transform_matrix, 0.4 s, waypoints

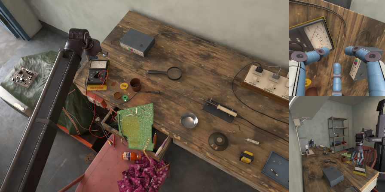R 478 986 109, 15 33 -93, 86 42 29, 37, tips 0 -26 146, 23 13 146, -23 14 146. Camera 631 169 1059, 2 47 -88, 97 -22 -10
matrix: -0.485 0.861 0.153 0.478 0.846 0.418 0.331 0.986 0.221 0.290 -0.931 0.109; gripper: 0.037; thumb: 0.000 -0.026 0.146; index: 0.023 0.013 0.146; middle: -0.023 0.014 0.146

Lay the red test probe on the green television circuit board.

matrix: -0.485 0.861 0.152 0.478 0.847 0.418 0.329 0.987 0.220 0.288 -0.932 0.152; gripper: 0.038; index: 0.024 0.014 0.146; middle: -0.024 0.014 0.147
